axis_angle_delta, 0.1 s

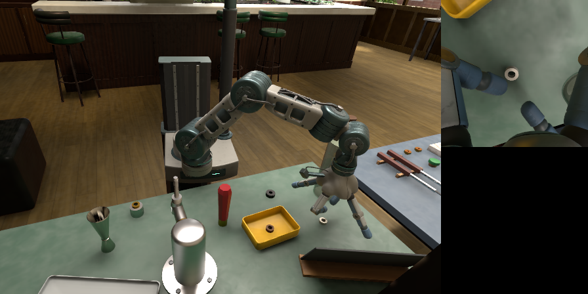R 483 388 964, -1 0 -100, -48 88 0, 31, tips 0 -25 127, 124 0 138, 0 25 127, -124 0 138. Base. Camera 987 -54 1556, -82 16 -55, 17 98 4

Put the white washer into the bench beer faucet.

position: 0.1 0.0 -1.6; rotation: 0.33 -0.28 0.90 1.2; gripper: 3.1; thumb: 0.0 0.0 0.0; index: 0.0 0.0 0.0; middle: 0.0 0.0 0.0; ring: 0.0 0.0 0.0
base: 0.0 0.0 0.0
